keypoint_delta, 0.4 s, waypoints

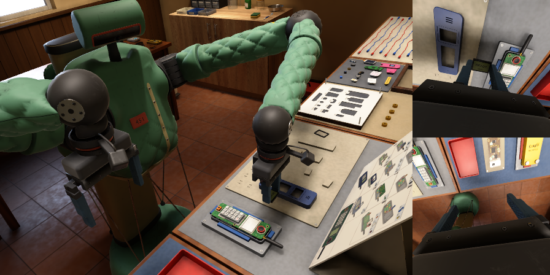R -214 400 435, 0 100 0, -57 0 -82, 110. L 109 590 615, 0 100 0, -61 0 -79, 39. Camera 659, -6 54 84, 99 11 0

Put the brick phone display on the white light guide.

R500500500500499501500499501 L443510445504500502500500494
